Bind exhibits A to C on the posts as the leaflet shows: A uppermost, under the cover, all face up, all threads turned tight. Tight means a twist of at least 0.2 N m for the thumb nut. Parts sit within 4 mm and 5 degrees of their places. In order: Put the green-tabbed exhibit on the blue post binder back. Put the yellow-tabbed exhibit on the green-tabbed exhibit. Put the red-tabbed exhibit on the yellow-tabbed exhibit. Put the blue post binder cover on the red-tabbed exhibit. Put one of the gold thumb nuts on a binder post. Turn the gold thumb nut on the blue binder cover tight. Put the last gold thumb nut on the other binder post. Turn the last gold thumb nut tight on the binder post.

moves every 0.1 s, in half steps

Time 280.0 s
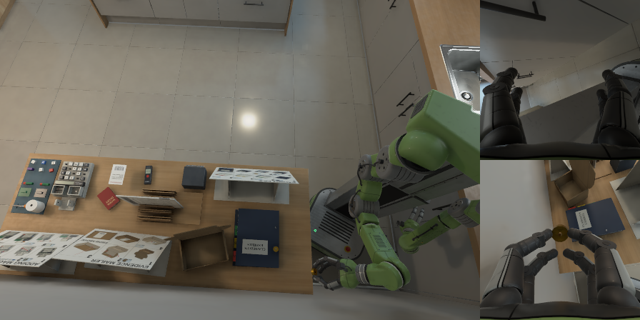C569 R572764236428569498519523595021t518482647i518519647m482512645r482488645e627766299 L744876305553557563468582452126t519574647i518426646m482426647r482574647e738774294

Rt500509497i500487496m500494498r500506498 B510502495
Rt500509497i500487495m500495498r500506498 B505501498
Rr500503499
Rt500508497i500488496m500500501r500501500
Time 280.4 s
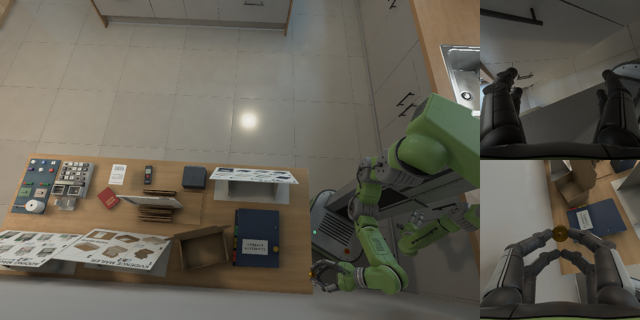C569 R571764234428569499520523595020t518482647i518519646m482507643r482493643e626766296 L743876302553557562468582453126t519574647i518426646m482426647r482574647e737774291

Rt500507498i500490497m500501501r500499501
Rt500506498i500491497m500502501r500498501
Ri500492498m500502501r500497501
Rt500505499i500494498m500504501r500496501
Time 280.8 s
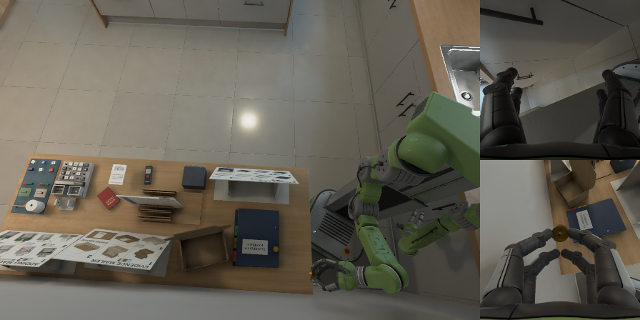C569 R571764235428569499520523595021t518482647i518519647m482509644r482492644e626766296 L743876302553557562468582452126t519574647i518426646m482426647r482574647e737774291

Rt500504499m500504501r500496501
Ri500495499
Rm500502501r500497501
Ri500494498m500501500r500499500
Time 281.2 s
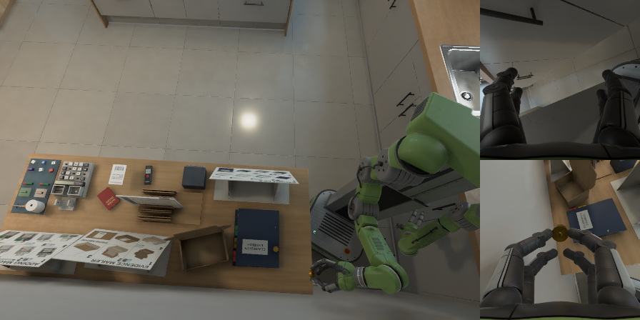C569 R571764235428569499520523595022t518482647i518519647m482513645r482488645e626766296 L743876302553557562468582452126t519574647i518426646m482426647r482574647e737774291

R498504504t500505498i500493498m500499500r500501500
R490522512499504499500
R478544523497508494500t500506498i500492497
R466568537496512487500i500491497m500498499r500502499
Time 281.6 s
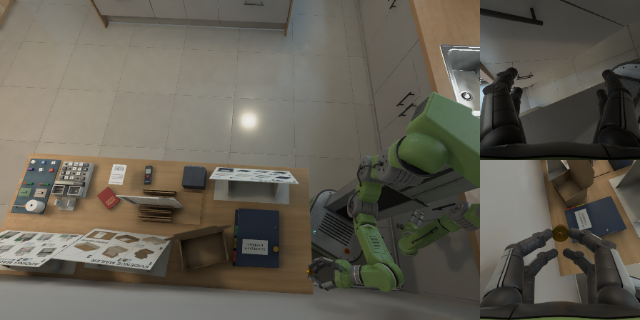C569 R569769237429571500523523594021t518482647i518519647m482512645r482489645e625768299 L743876302553557562468582452126t519574647i518426646m482426647r482574647e737774291

R456584550496514481500
R449590557501516475500i500492497
R447590558504514469500
R449588559505510465500
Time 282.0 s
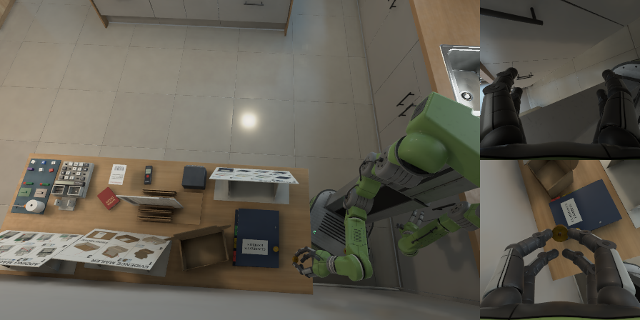C569 R559787248443582507537518591021t518482647i518519646m482511644r482490644e623770306 L743876302553557562468582452126t519574647i518426646m482426647r482574647e737774291

R453588564508508462500t500507498i500491497m500499500r500501500
R458588567511506462500i500490497m500498500r500502500
R465588568512506464500
R480590572507510466500r500501500
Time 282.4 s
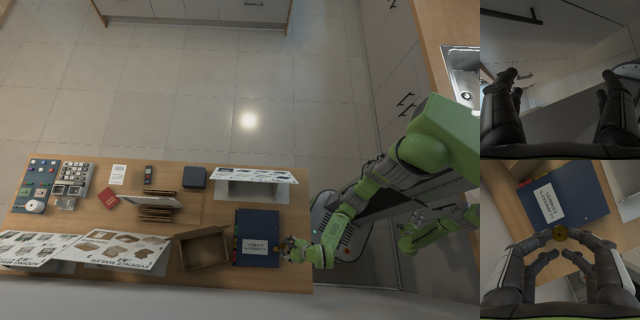C569 R551804260465593514544502590021t518482647i518519646m482510644r482491644e619771307 L743876302553557562468582452126t519574647i518426646m482426647r482574647e737774291

R491590575500516467500t500505498i500492498m500502500r500498500
R501588576488524470500t500504499i500494499m500504501r500497501
R506588574477532472500i500495499m500504501r500496501
R511582561472532479500t500503499m500504501r500496501
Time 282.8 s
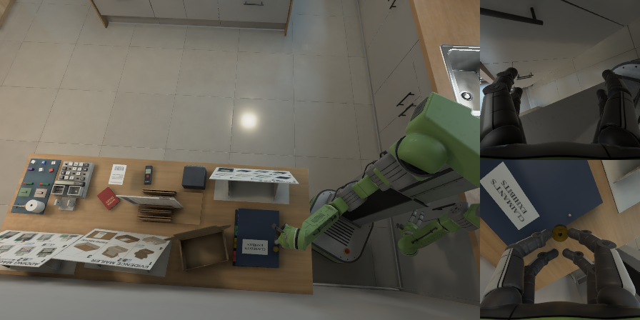C569 R551826277493599511558495581021t518482647i518519647m482512645r482489645e619773312 L743876302553557562468582452126t519574647i518426646m482426647r482574647e737774291

R509568541475526488500i500495499
R506548521486514494500i500496499
R501530507t500505498i500494498m500499500r500501500
R500514500t500506498i500491497m500496499r500504499
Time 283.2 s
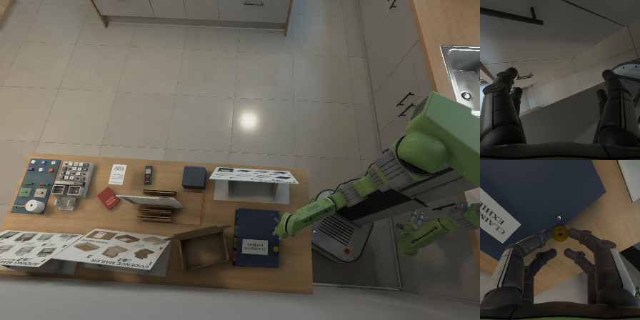C569 R552838283501600500567500574022t518482647i518520647m482514645r482487645e621775315 L743876302553557562468582452126t519574647i518426646m482426647r482574647e737774291

Rt500507497i500489496m500495498r500505498
hold
Ri500490497
R500500503t500507498
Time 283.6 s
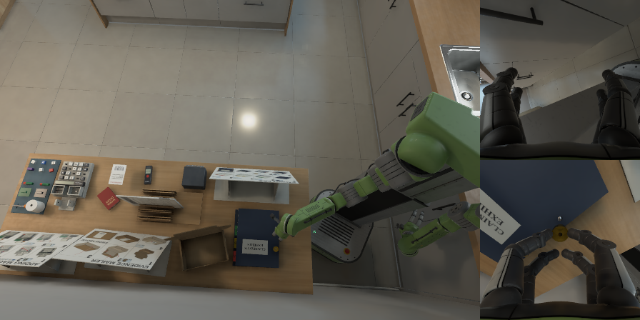C569 R552838283500600500567500574021t518482647i518519647m482509644r482491644e622775315 L743876302553557562468582452126t519574647i518426646m482426647r482574647e737774291

R496506504t500509497i500487495m500497499r500503499
R491510508i500486495m500496499r500504499
R486516511501500501500
R486518511t500508497i500488496m500499500r500501500
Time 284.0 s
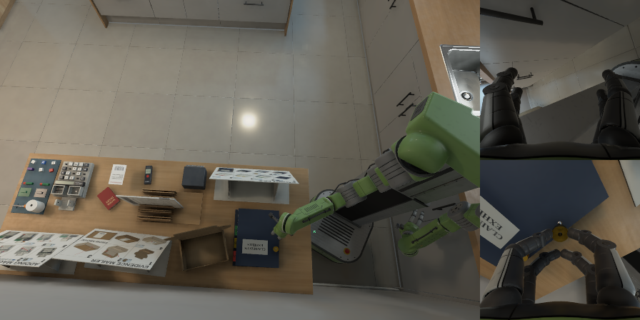C569 R550841284500600500567500574020t518483647i518519646m482507643r482493643e621776315 L743876302553557562468582452126t519574647i518426646m482426647r482574647e737774291

R493518507t500507498i500490497m500501501r500499501
R498516504t500506498i500491497m500502501r500498501
R500510500i500492498m500503501r500497501
R500506500t500505498i500494498m500504501r500496501
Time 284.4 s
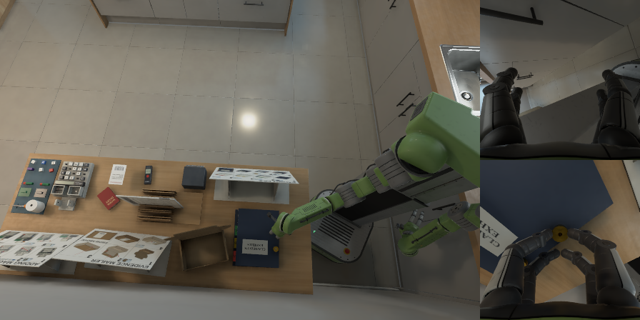C569 R549844285500600501567500574021t518482647i518519647m482508644r482492644e620776315 L743876302553557562468582452126t519574647i518426646m482426647r482574647e737774291

R500504500t500504499i500495498m500504501r500496501
hold
Rt500506498i500492497m500499500r500501500
Rt500508497i500488496m500496498r500504498
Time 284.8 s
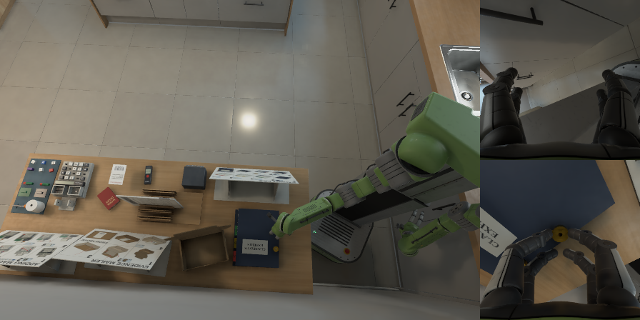C569 R549845285500600500567500574021t518482647i518519646m482512645r482489645e620776315 L743876302553557562468582452126t519574647i518426646m482426647r482574647e737774291

R500500500499512501500t500509497i500487496m500494498r500506498
R494500497499556501500
R489498494499598499500m500498499r500502499
R483500494499620499500t500508497i500489496m500501500r500499500
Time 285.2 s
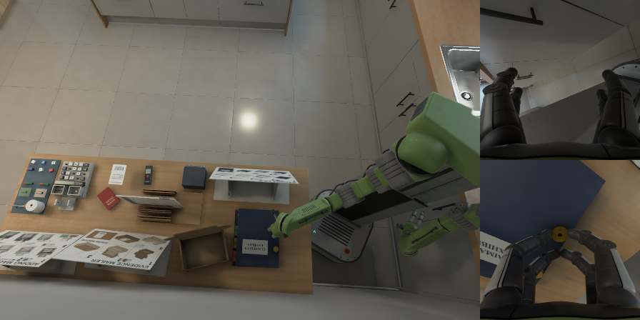C569 R547845284500600500594500535020t518482647i518519646m482508643r482493643e619776314 L743876302553557562468582452126t519574647i518426646m482426647r482574647e737774291

R482500498500624500500t501507498i500491498m500502501r500498501
R483498502500624500500t501506498i500492497m500503501r500497501
R484500507500624500500
R486500511500624500500i500492498m500502501r500498501e490498498
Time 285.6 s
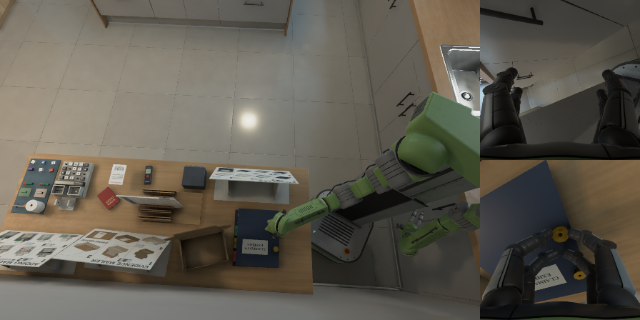C569 R544845284500600500591500458021t518482647i518519646m482510644r482491644e615774313 L743876302553557562468582452126t519574647i518426646m482426647r482574647e737774291

R488500514500624500500t500505499i500492498e492500500
R491500517499622499500t500506498i500490497m500499500r500501500
R495500518499622499500r500502499
R500500517500624500500t500505498i500491497m500499500r500501500
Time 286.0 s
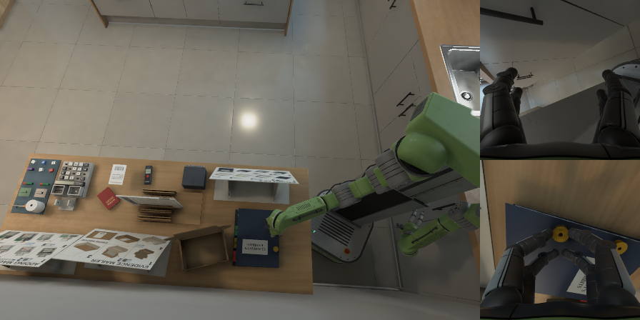C569 R542845288500600499514499401021t518483647i518520647m482510644r482491644e614773313 L743876302553557562468582452126t519574647i518426646m482426647r482574647e737774291

R504500519500624500500t500504499i500492498m500502501r500498501
R508500517500624500500t500503499i500493498m500503501r500497501
R509500516500624500500i500494499r500497501
R512500513500624500500m500503501r500497501
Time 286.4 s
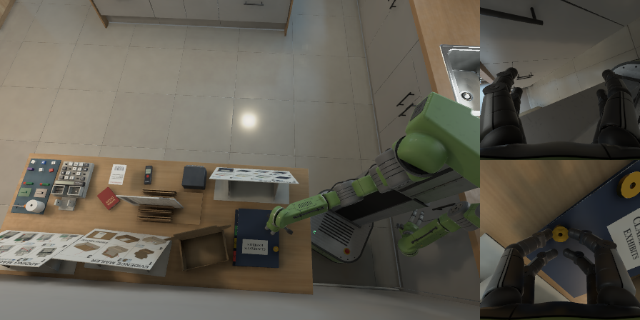C569 R543845291500600499440499420021t518482647i518520647m482512645r482489645e616772314 L743876302553557562468582452126t519574647i518426646m482426647r482574647e737774291

R515500510500624500500
R517500506500624500500t500504499i500493498m500499500r500501500
R518500502500624500500e515496505
R520500498500622500500t500505498e515500505
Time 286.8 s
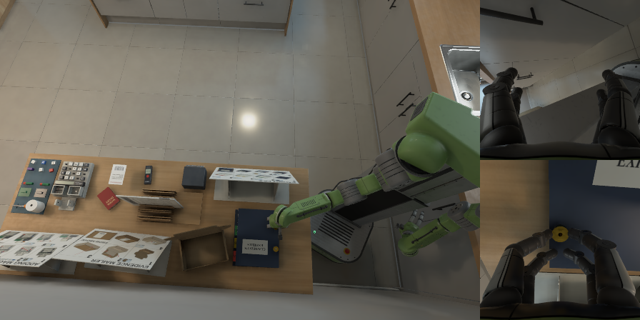C569 R547845292499600500400499509021t518482647i518519647m482512646r482488646e619770315 L743876302553557562468582452126t519574647i518426646m482426647r482574647e737774291

R517500495499624499500
R516500491499624499500t501504499i500494498m500501500r500499500
R513500488500624500500t501503499i500495498m500502500r500498500
R510500485500624500500t500504499i500494498m500501500r500499500
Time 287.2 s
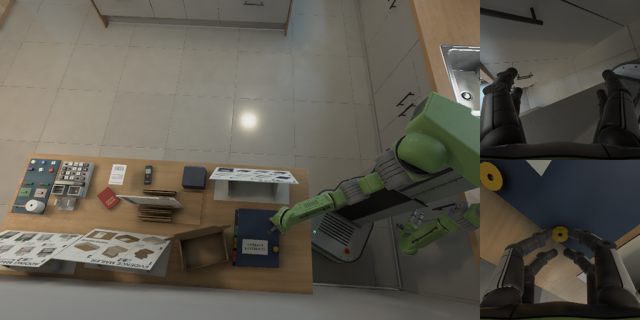C569 R550845290500600500445500583022t519482647i518519647m482513646r482487645e621769316 L743876302553557562468582452126t519574647i518426646m482426647r482574647e737774291

R506500483500624500500
R502500482500624500500t500507497i500490497m500496498r500504498
R500500483500612500500t500508497i500489497m500494498r500506498
R499500490500570500500i500488496
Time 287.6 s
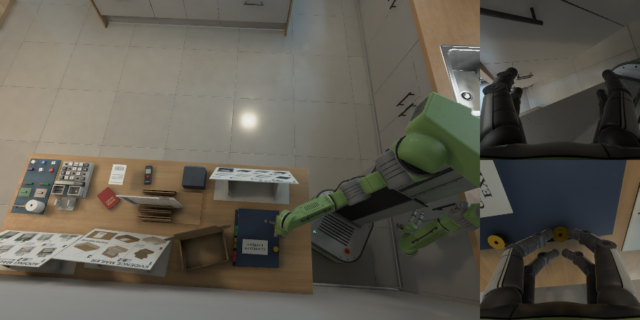C569 R550845287500600500523500597021t518483647i518519647m482509644r482491644e620766315 L743876302553557562468582452126t519574647i518426646m482426647r482574647e737774291

Rt500506498i500491497m500498499r500502499
Rt500502499i500498499m500502500r500498500
Rt500499500i500501500m500504501r500496501
Rt500498500i500502500m500505501r500495501
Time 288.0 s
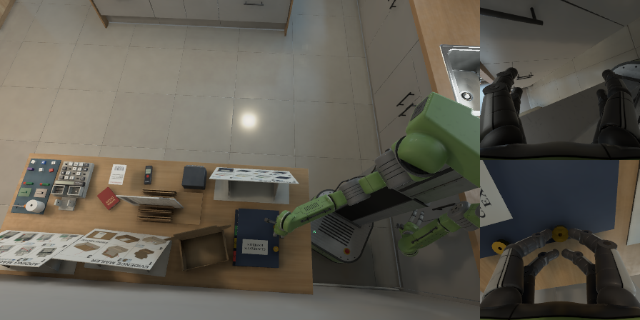C569 R550845287500600500528500596023t518481647i518520647m482511644r482490644e620766315 L743876302553557562468582452126t519574647i518426646m482426647r482574647e737774291

Rt500498500i500502500m500505501r500495501
Rt500498500i500503500m500504501r500496501
Rt500495500i500506500m500509501r500491501
Ri500504500m500509501r500491501
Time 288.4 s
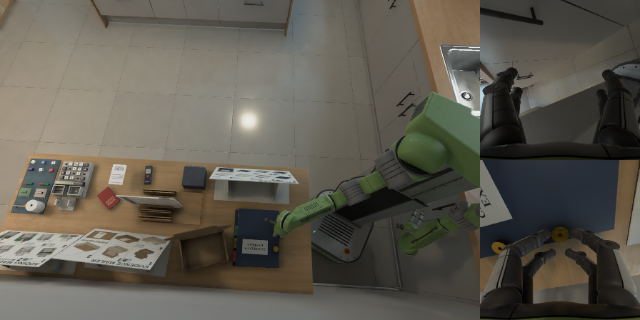C569 R550845287500600500528500596031t518477647i518525647m482518645r482483645e620766315 L743876302553557562468582452126t519574647i518426646m482426647r482574647e737774291

Ri500501500m500508501r500491501
hold
R501500501499490499500m500503501r500497501
R503500509500446500500
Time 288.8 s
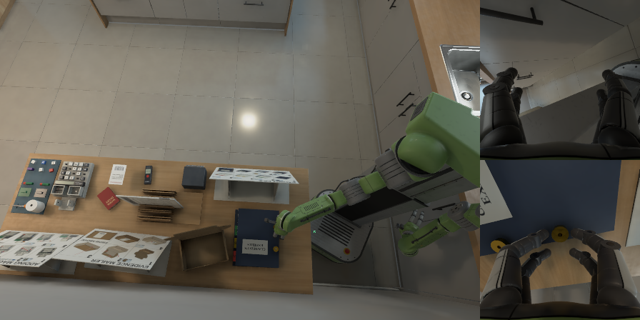C569 R550845287500600500521500598033t518475647i518525647m482524646r482476646e620766315 L743876302553557562468582452126t519574647i518426646m482426647r482574647e737774291

R501500516500402500500
R498498518500380500500e507516504 Le499500499
R494498517499378501500
R491498514499376501500
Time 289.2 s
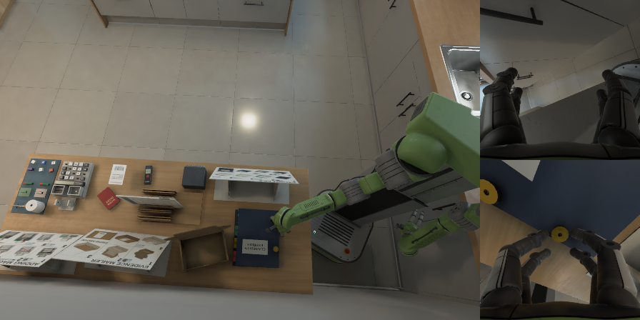C569 R549845291500600499440500580033t518475647i518525647m482524647r482476647e621769316 L743876302553557562468582452126t519574647i518426646m482426647r482574647e737774291

R488500514501376501500
R486500511501376501500
R484498507500376500500
R483498502500378500500
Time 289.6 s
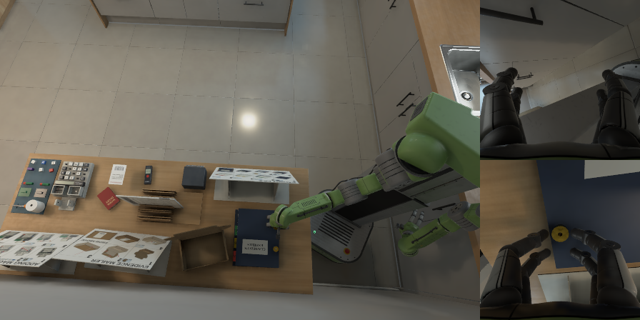C569 R546845293500600499400500503033t518475647i518525647m482524647r482476647e619770316 L743876302553557562468582452126t519574647i518426646m482426647r482574647e737774291

R482500498501378501500
R483500494501376501500
R485498490500376500500
R488498487500376500500
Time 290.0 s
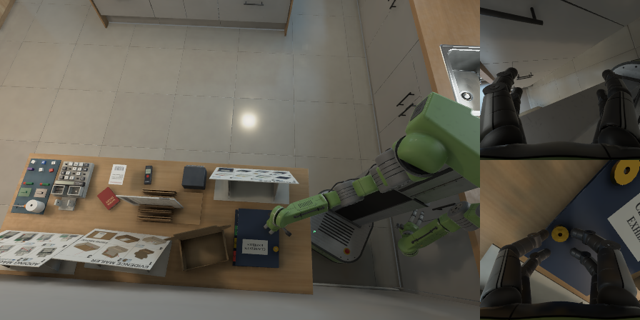C569 R543845291500600499427500432033t518475647i518525647m482524647r482476647e616771315 L743876302553557562468582452126t519574647i518426646m482426647r482574647e737774291

R491500484500376500500
R495500483501376501500
R498498483501378501500
R502498482500378500500
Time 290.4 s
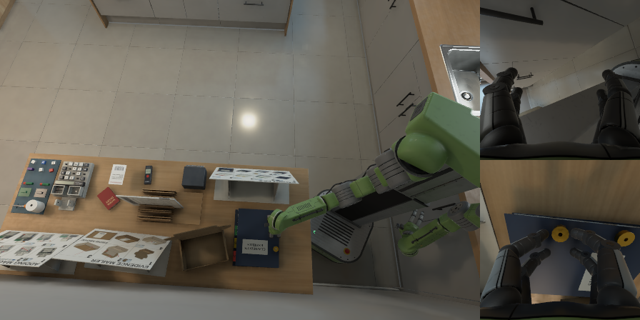C569 R542845288500600500518500402033t518475647i518525647m482524647r482476647e614772313 L743876302553557562468582452126t519574647i518426646m482426647r482574647e737774291

R506500483500378500500
R510502485500376500500
R513500488500376500500
R516500491500376500500
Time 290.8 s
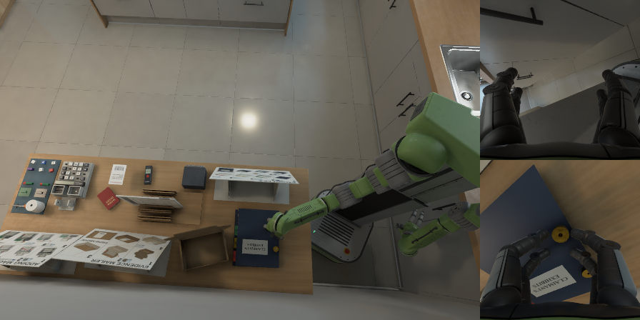C569 R543845285500600500582500443033t518475647i518525647m482524647r482476647e614774313 L743876302553557562468582452126t519574647i518426646m482426647r482574647e737774291

R517500492499378501500
R519500496499378501500
R520500501500376500500t501504500i500496500m500496500r500503500
R520500506500376500500t501506500i500495500m500495500r500505500
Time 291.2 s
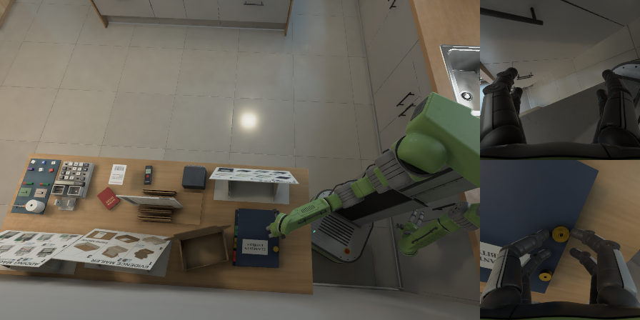C569 R547845284500600500592500539030t518477647i518523647m482523647r482477647e618775314 L743876302553557562468582452126t519574647i518426646m482426647r482574647e737774291

R517502509500388500500t500506500i500495500m500495500r500505500
R510500507500432500500t500505500i500495500m500495500r500505500
Rt500502499i500498499m500498499r500501499
R500500500500496500500t500507497i500490496m500490497r500509497
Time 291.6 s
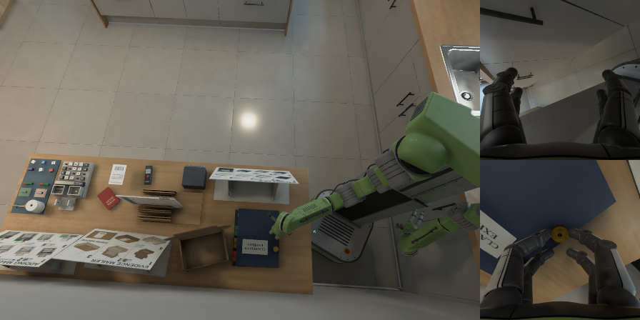C569 R549845285500600499568500573023t519481647i518520647m482518646r482482646e620776315 L743876302553557562468582452126t519574647i518426646m482426647r482574647e737774291

Rt500513494i500481492m500483493r500517493
Rt500516493i500477490m500480491r500520491
Rr500514494
Rt500516494i500476491m500491496r500510496
hold
R500496497r500509496
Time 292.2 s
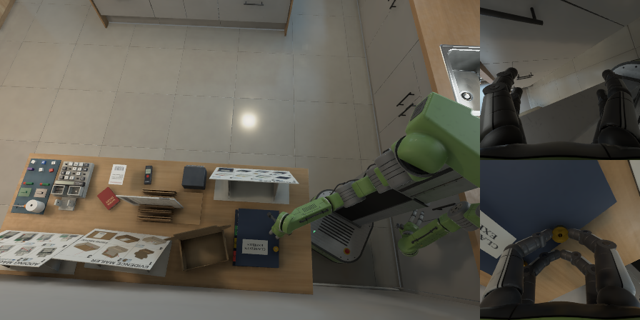C569 R549845285500600499568500573020t519483646i518519646m482506642r482494642e620776315 L743876302553557562468582452126t519574647i518426646m482426647r482574647e737774291

hold
Rt500515494i500478491m500492497r500507497
Rt500513495i500479492m500494498r500506498
Rt500512496i500481493m500496499r500504499
R496498496501532501500t499511496i500482494r500503499e499504499
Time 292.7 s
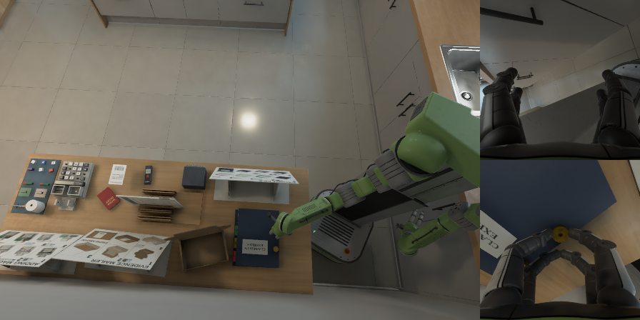C569 R549845285500600499568500573020t519483646i518519647m482506642r482494642e620776315 L743876302553557562468582452126t519574647i518426646m482426647r482574647e737774291

R490498493501580501500t499510496i500484494m500498499r500502499
R485498492501612501500t500508497i500486495m500500499r500499500
R482500495500622500500t500506498i500489496m500502501r500497501
R482498498499624501500i500490497m500503501r500497501
